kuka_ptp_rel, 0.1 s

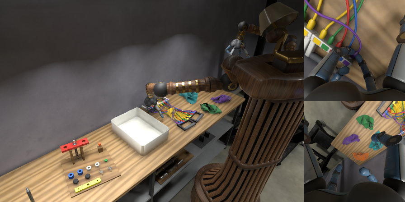R joints 47 107 -70 113 113 -100 43, 570 -152 526, 0 0 -100, 88 47 0, 163, tips 0 -148 155, 79 1 179, 0 35 132, -80 0 179. L joints 75 81 -115 84 91 -59 33, 621 581 21, 7 -14 -99, -91 -42 -1, 163, tips 0 149 155, 12 0 176, 0 -34 132, -17 0 179. Torso joints 399. Base. Camera -903 1095 1170, 80 -26 -54, -28 -96 5

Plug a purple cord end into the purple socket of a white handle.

R: GRIP(162.7)
L: PTP_REL {A1 -0.05, A2 -0.03, A3 0.03, A4 -0.10, A5 0.02, A6 -0.02, A7 -0.05}
